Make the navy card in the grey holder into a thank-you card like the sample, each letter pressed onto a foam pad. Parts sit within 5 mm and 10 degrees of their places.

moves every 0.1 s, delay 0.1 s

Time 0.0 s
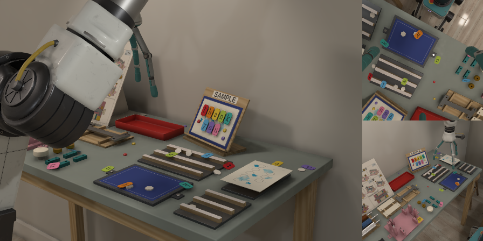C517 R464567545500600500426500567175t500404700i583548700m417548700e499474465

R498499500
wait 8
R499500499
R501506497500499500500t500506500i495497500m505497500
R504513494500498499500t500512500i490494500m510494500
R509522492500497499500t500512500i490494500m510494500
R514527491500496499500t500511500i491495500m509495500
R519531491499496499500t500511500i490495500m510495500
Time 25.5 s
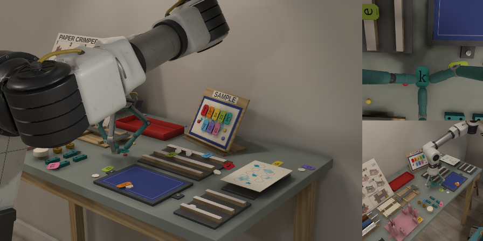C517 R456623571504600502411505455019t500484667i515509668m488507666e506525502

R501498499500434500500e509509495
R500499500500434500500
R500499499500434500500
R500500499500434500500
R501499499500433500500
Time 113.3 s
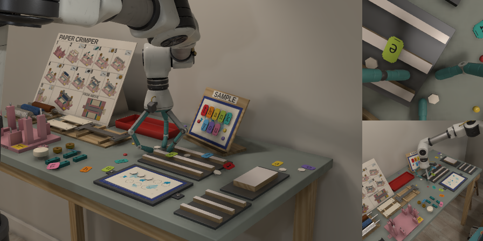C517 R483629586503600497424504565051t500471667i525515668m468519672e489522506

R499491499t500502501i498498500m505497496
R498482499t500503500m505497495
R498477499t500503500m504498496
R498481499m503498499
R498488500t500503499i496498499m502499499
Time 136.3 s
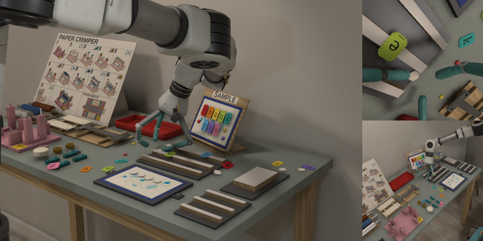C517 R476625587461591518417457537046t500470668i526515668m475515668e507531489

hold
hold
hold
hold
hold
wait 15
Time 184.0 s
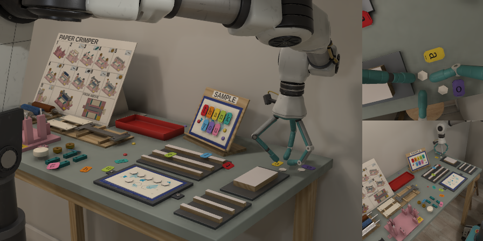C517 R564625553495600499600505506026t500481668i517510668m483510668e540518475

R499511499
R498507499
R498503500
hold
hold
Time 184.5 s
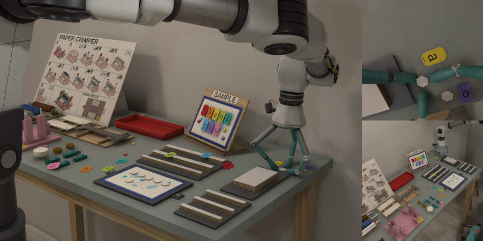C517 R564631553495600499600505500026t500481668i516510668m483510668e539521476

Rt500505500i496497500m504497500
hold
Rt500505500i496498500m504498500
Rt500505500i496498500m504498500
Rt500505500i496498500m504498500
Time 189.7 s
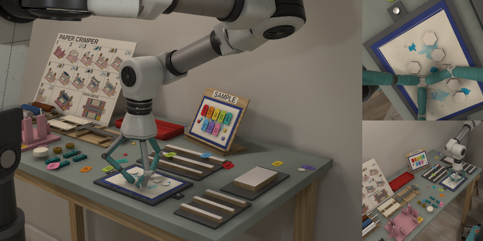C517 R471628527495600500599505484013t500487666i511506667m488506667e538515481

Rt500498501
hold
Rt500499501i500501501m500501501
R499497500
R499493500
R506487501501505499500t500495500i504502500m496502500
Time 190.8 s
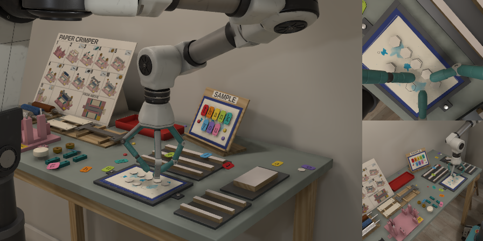C517 R484622530496600502589505455027t500480667i517510668m483510668e542511473

R578498518500555500500e509497470
R578499518500555500500
R578499518500555499500
R578499519500554499500
R579498519500554499500
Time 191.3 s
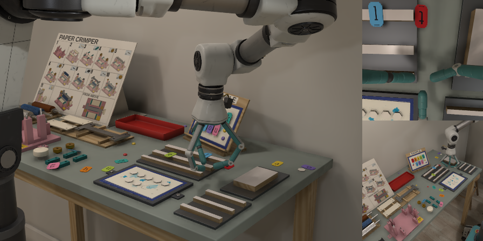C517 R517622538498600504532504405027t500480667i517510668m483510668e546510461

R579499519500553499500
R579498518501553499500
R578499518501552499500
R577498518501552499500
R576499518500552499500
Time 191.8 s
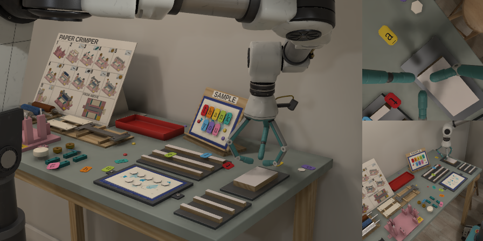C517 R550622546501600504458504409027t500480667i517510668m483510668e546513461

R569501516500549499500
R556502514500543498500
R538503509500532498500
R520501505500519498500
hold
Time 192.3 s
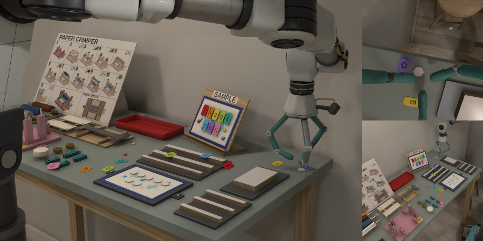C517 R574623552503600502414504450027t500480667i517510668m483510668e541518472

hold
hold
hold
hold
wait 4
R498506499501499500500
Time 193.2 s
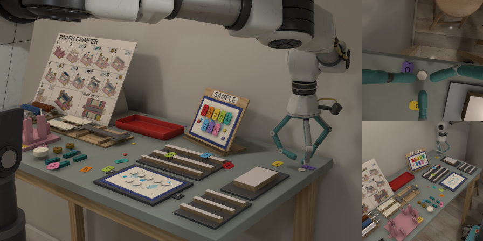C517 R576623552505600502412505454027t500480667i517510668m483510668e541518473

R498514499
R498518499
R498516500500499500500
R498511500
R498508499
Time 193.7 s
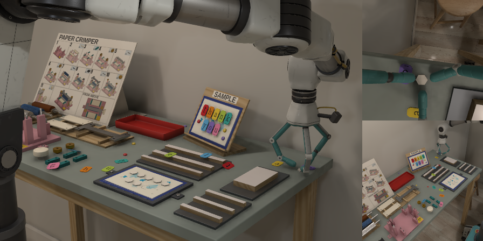C517 R576629553504600502412505453027t500480667i517510668m483510668e540521474

hold
hold
hold
Rt500505500i496498500m504498500
hold
Rt500505500i496498500m504498500
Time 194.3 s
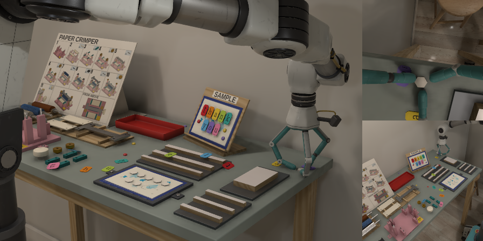C517 R575631552504600502412505452022t500483667i515509667m485509667e539523475

Rt500505500i496498500m504498500
Ri496498500m504498500
Rt500504500i496498500m504497500
Rt500501499i498499499m501499499
Rt500503498i495497497m504497497
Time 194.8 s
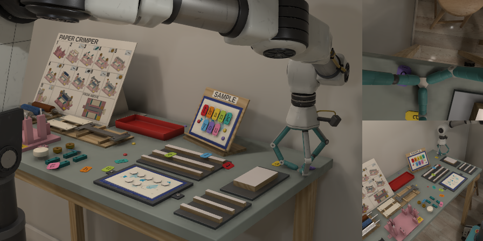C517 R575631552504600502412505452012t500489667i512507668m489507668e539523475

hold
Rt500503499m505497498
Ri495497498
hold
Ri494497497m506497497
Rt500504498i493496497m507496497
hold
R499495500
R497491499500499500500t500505497i492495496m508495496
R484482495500495500500e508485489
R467476490500488500500t500507496i491495495m510495495
R445478483500479500500
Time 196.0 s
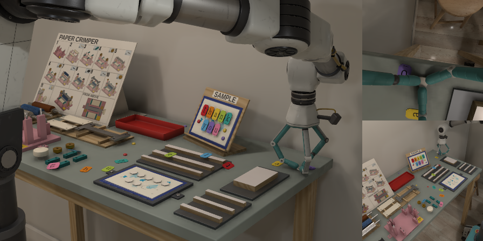C517 R575629552504600502413505451011t500490666i511506667m489506667e540521473

R428486478500472500500
R417493475500467501500
R413497475499464501500
R412498474499464501500
R412498474499464501500e503493489
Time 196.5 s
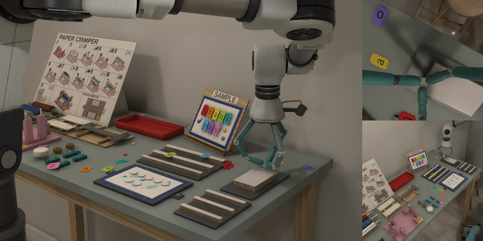C517 R548623544504600504437506422010t500490666i511506667m489506667e546512460

R412498474500465501500e502493494
R412498474500465501500
R412499474500465500500
R413499474499466500500
R414500474499466500500
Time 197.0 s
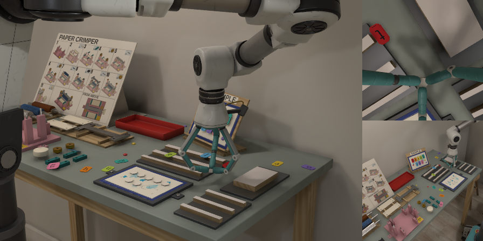C517 R512623534501600506483506402010t500490666i511506667m489506667e546510459

R416500475499467501500e492504528
R426502478499469501500
R440504482500474501500
R462503488500482500500
hold
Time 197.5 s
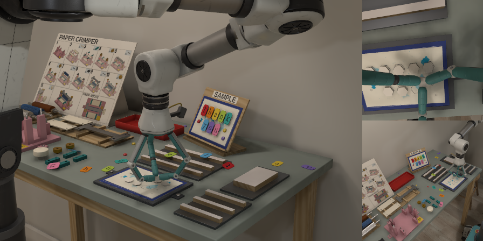C517 R480624524499600505528505404010t500490666i511506667m489506667e543511471

hold
hold
hold
hold
hold
hold
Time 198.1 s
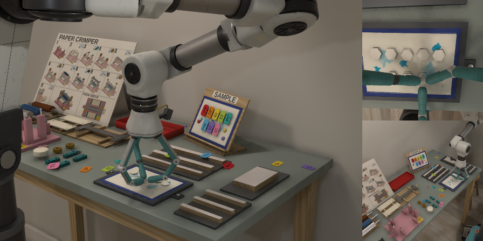C517 R476625523498600505535505407010t500490666i511506667m489506667e542512473

R499500500
Rm509494494
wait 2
R499503500
R499507500
R499509500
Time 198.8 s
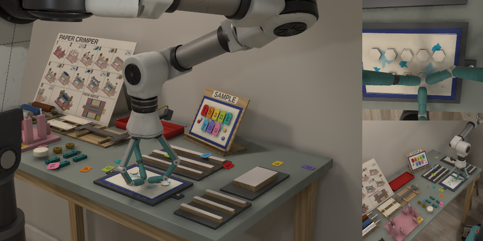C517 R476625523498600505535505407010t500490666i511506667m489506667e542512473

R498508500
R498506500
R498504500
hold
Rt500505497i494496497m507496496
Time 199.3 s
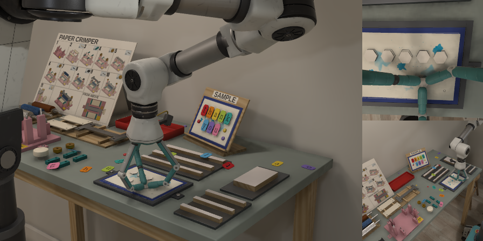C517 R476628523498600505535505407010t500490666i511506667m489506667e541515474

R499500499t500502499i498498499m502498499
R499499499t500499500i501500500m499500500
Rt500498500i501501500m499501500
R499499500t500497500i502501500m498501500
Rt500497500i503502500m497502500
Rt500498500i502501500m498501500
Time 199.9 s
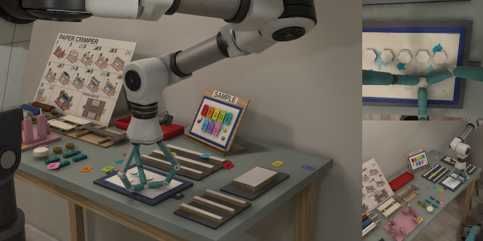C517 R476628523498600505535505407014t500487666i512507667m488507667e541515474

Rt500498501
hold
R499496500
R499493500
R493487504500499500500t500494500i505503500m495503500
R482482511500497500500t500493500i506504500m494504500e494491516
R467481523500493500500
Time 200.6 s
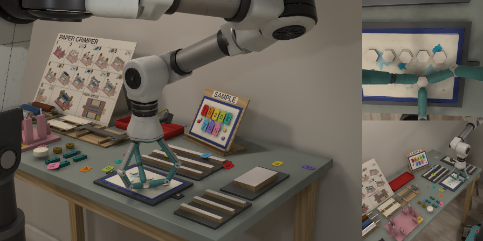C517 R476627523498600505536505407021t500483667i515508667m485508667e541514474

R452486533499489500500
R442492541499486500500
R437496544500485500500e457508562
R435498545500485500500e454508559
R436500544501485500500e452508554
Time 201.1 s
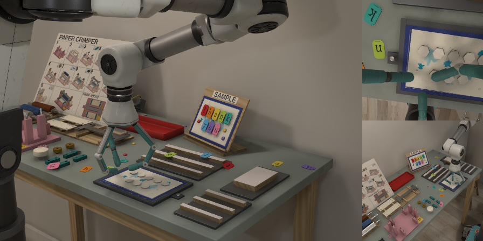C517 R458622536498600504549504413032t500478667i520511667m480511667e530514494

R442501540501486500500
R452503534501489500500
R465503524501492500500
R480503514
hold
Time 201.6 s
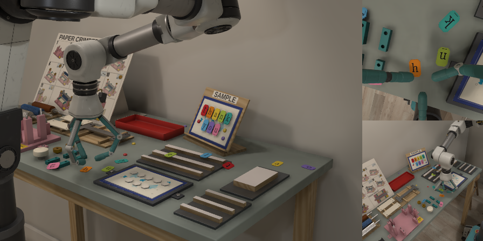C517 R436623551497600503564504423032t500478667i520511667m480511667e512517512

R497500501
hold
hold
hold
R500508500500498500500
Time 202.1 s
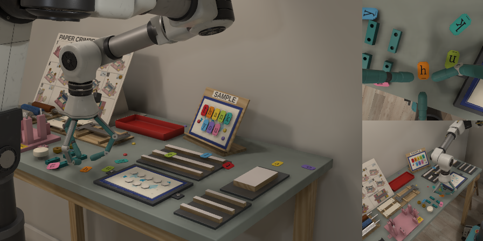C517 R434623553497600504565505424032t500478667i520511667m480511667e510518514

R500515500499497500500
R500519499499497500500
R499517499
R499513499
R499508500
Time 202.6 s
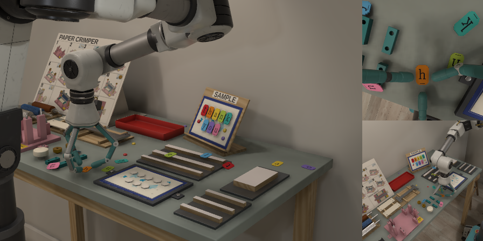C517 R434629553497600503567504426032t500478667i520511667m480511667e509521513

R499504500
hold
hold
Rt500505500i496498500m504498500
Ri496498501
Rt500505501i496498501m504498501
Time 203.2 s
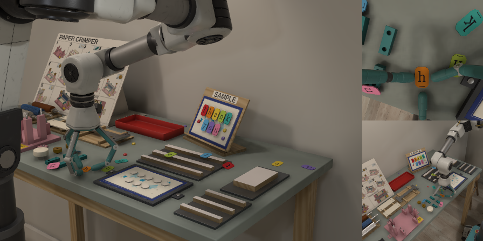C517 R434631553497600503567504426027t500481667i518510667m482510667e509522513

Rt500504501i496498501m504498501
Rt500501500i499499500m501499500
Rt500503498i497497498m503498498
hold
Ri496497499
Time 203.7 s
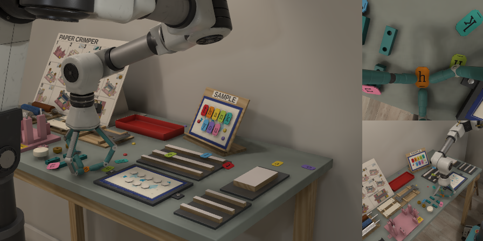C517 R434631553497600503567504426020t500484667i515509667m487508666e509522513

Rt500504499m501499500
hold
hold
hold
R499497499
R501492499
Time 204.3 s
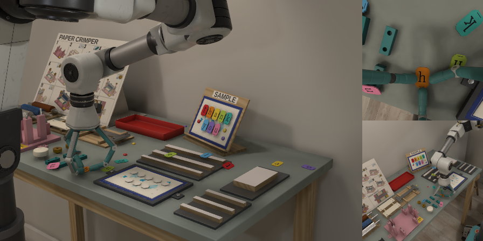C517 R434631553497600503567504426018t500484668i514510667m488506666e509522513

R510481495500502500500
R522473490500506500500i498495498
R542475482500512500500
R558484475500518500500e548483457
R568493471500522500500e551486448
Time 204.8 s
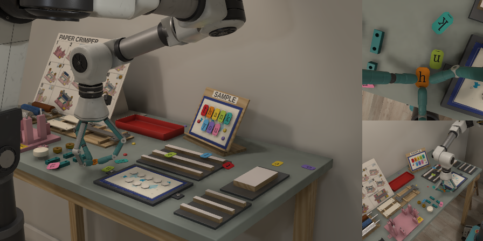C517 R443623549497600504561505421018t500484668i514510668m488506666e515518509

R569498470500524500500e548489444
R561503474500520500500
R548507479500515500500
R529506487
R513504493499504499500
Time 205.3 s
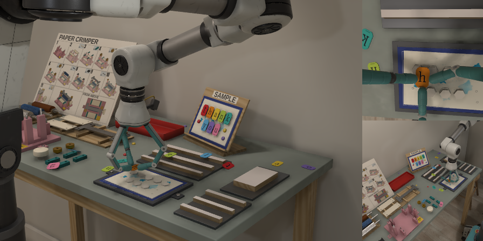C517 R469624539497600505537506407018t500484668i514510668m488506666e534514489

hold
hold
hold
hold
R499502500500496500500
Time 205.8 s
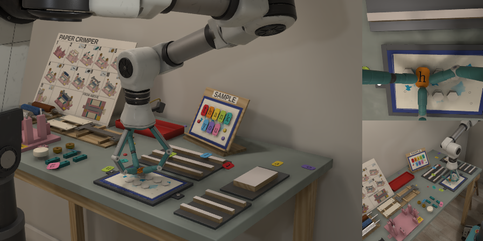C517 R471625538498600504535504406018t500484668i514510668m488506666e535514486

R499506500500492500500
R499508500500492500500
R499507500
hold
Rt500502499i498496498
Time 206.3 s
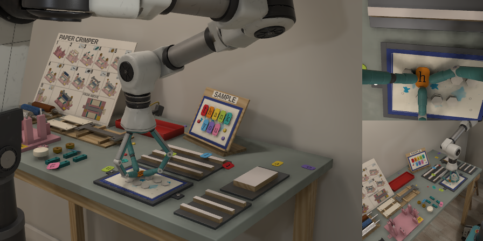C517 R471627538498600504542504409018t500484668i514510668m488506666e535515486

Rt500501500i499499500
Rt500499500i501500500
Rt500499500i501501500m499501500
Rt500498500i502501500m498501500
Rt500496500i503502500m495503501
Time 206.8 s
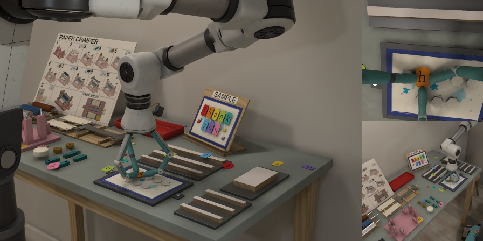C517 R471628538498600504542505410020t500483668i515510668m488507666e535515486

Ri503500500m495503501
hold
hold
hold
R499497499
R499495500t500503500i497498500m502499501
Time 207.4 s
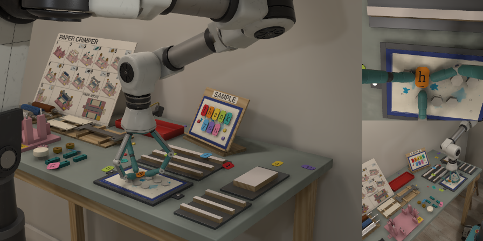C517 R471628538498600504542505409028t500479668i518511668m483510667e535515486

R500494501t500509500i492495500m507496501
R501495503t500501499i499499499m501500500
R502497504t500504498i496498498m504498498
R502499504t500503500i497499500m502499500
R501501503m504498501
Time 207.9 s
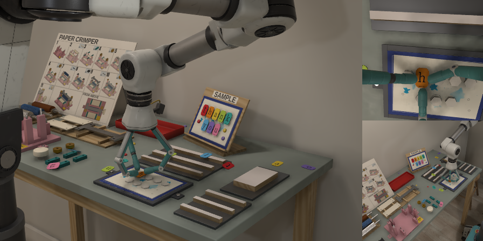C517 R472626539498600504542504410017t500485667i513508667m487508667e535515486

R500503502t500504501i496498501m503498501
R499504501t500501499i499499499m501499499
R499505500t500503498i496497498m503498498
R499504499t500501499i499499499m501499499
R499504499t500503499i497498499m503498499
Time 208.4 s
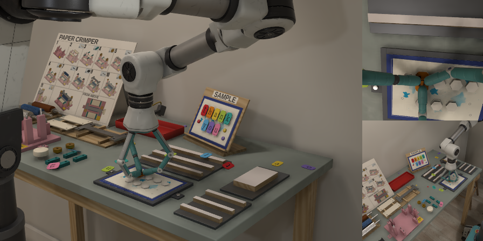C517 R472628540498600504542505409006t500491666i508504666m491505666e535516486

hold
R499503499
hold
Rt500501501m501500500
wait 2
R499496498
R498490500
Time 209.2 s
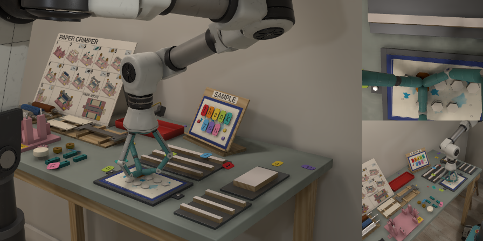C517 R472628540498600504542505410001t500493665i506504665m494504665e535516486

R494483509500495500500t500496501i502501501m498501501
R488480522500489500500t500490501i509505501m491505501
R480484539500478500500t500486502i513507502m487507502e482491530
R474490551500468500500t500489501i511506501
R471496557500462500500
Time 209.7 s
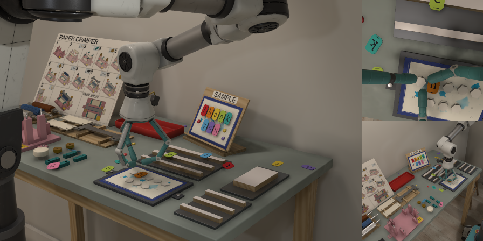C517 R468623548497600503555505417025t500481668i516509667m484509667e532513491

R471499557501461500500
R475502549501468500500
R480503539501477500500
R487503524501487500500
hold
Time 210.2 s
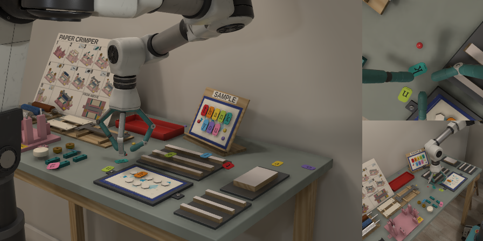C517 R458623568496600502586504449032t500478668i520511668m481511667e519516507

hold
hold
hold
R499507500
R499515500
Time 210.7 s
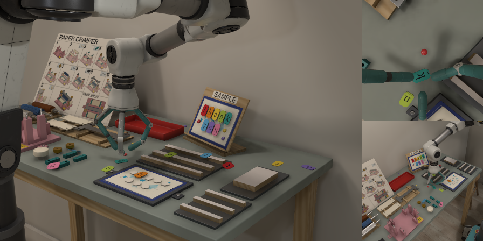C517 R457623570496600502588505452032t500478668i520511668m481511667e517516508

R499519500
R499517500
R499512500
R499508500
R499505500
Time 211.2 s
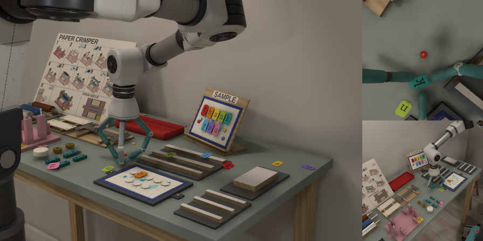C517 R457630570496600502588505452032t500478668i520511668m481511667e515520509

hold
hold
Rt500505500i496498501m504498501
hold
Rt500505500m504498501
Rt500504500i496498500m504498500
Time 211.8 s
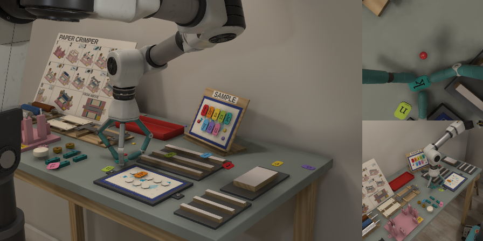C517 R458631570496600502588505452025t500482667i516509667m484509667e515521509

Rt500502499i497498499m503498499
Rt500503498
hold
hold
R499496499t500502499
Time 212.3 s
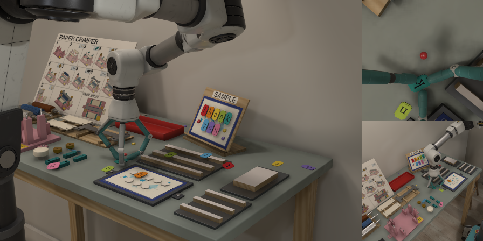C517 R457631570496600502588505452021t500483667i514508667m485509667e515521509

R500491498500501500500
R504482492500509500500i499500499
R509475484500521500500
R514477476500536500500
R517483470500548500500
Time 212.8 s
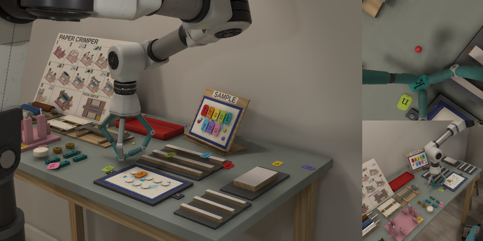C517 R459626567496600503581505441021t500483667i514508666m485509667e518518507

R519491467500556500500e524490475
R519495467499560500500e522491476
R519497467499562500500m503497498e520494476
R518499468499563500500
R519499468499563500500
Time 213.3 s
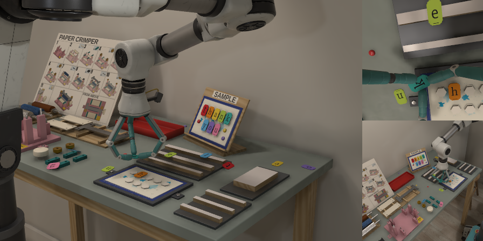C517 R468622555499600505514505401021t500483667i514508666m485509667e528513497

R519499468499563500500
R519499468499562499500
R519499467499562499500
R519499467500562499500e516504470
R519500467500562500500e516503468
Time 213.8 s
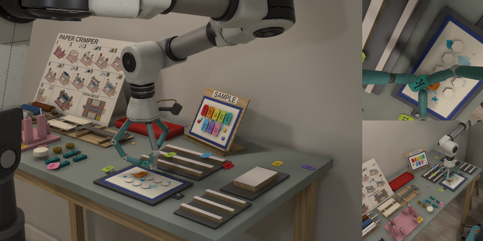C517 R477622541503600503433504426021t500483667i514508666m485509667e535515486

R519501467500561500500
R519502468499559500500
R518504471499552499500
R515506475499542499500
R509505483500527500500
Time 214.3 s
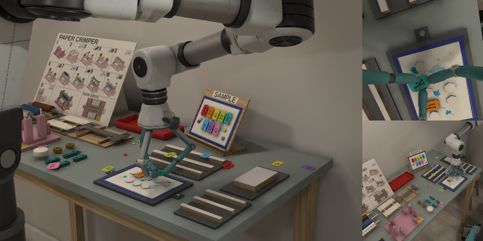C517 R485623528505600500400505499021t500483667i514508666m485509667e541517473

R504502491
R500500497
hold
hold
R499503501
R499506502500499499500
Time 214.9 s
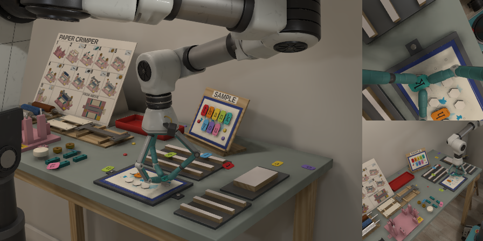C517 R487625525504600499401504516021t500483667i514508666m485509667e543519468

R499508502
R498506501i499500501m503496498
R498504500
R499502499500500500500m502497498
R499500500t500501499i500500499m501499499
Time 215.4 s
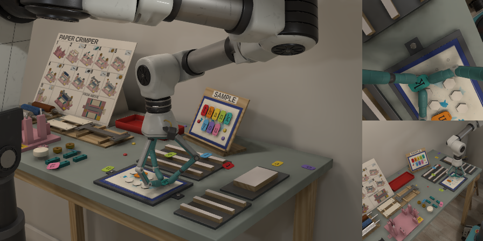C517 R487627526505600499401505515021t500483667i514508667m485509667e542520469

Rt500499500i501500499m500501500
Ri502501499m499501500
Rt500498500m498501500
Rt500497500i503501500m497501500
Ri502501501
